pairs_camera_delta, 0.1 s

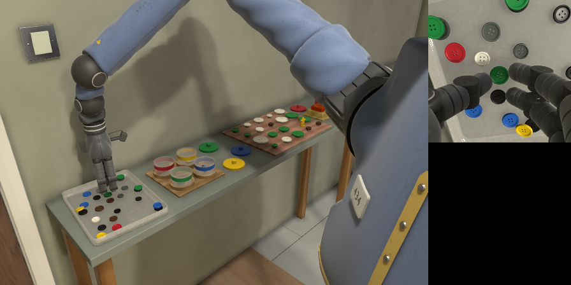R -328 126 1054, 3 89 44, 43 39 -82, 16, tips 0 -20 177, 15 19 178, -15 18 178. Base. Camera 612, -3 -90 -44

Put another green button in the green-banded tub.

position x=-1 y=+14 z=+5 grip=-9 thumb thumb_x=+0 thumb_y=+6 thumb_z=+0 index index_x=+0 index_y=-4 index_z=+0 middle middle_x=+0 middle_y=-4 middle_z=+0 | base forward=+0 left=+0 turn_left=+0.0
